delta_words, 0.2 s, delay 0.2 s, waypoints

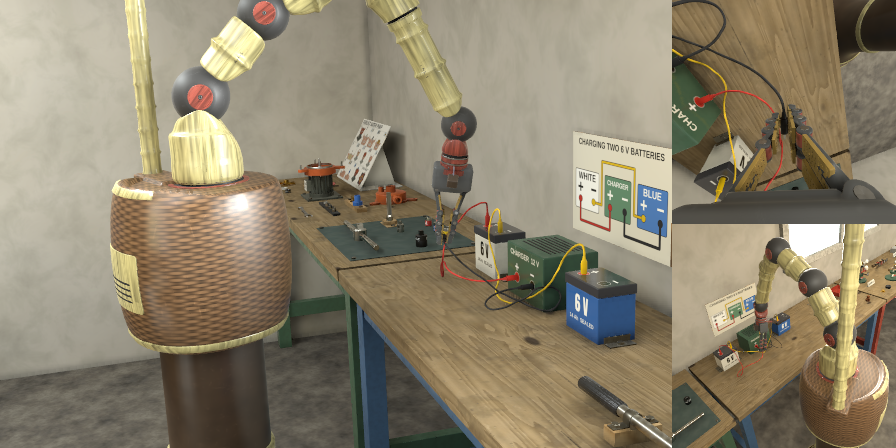R 237 481 1941, -13 98 16, -99 -14 9, 11. Base. Camera 643, -1 22 98, 100 6 0

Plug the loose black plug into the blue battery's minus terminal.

R right 12 up 48 near 16 tipaway 3 cw 22 tipleft 6 close 11 B500499500
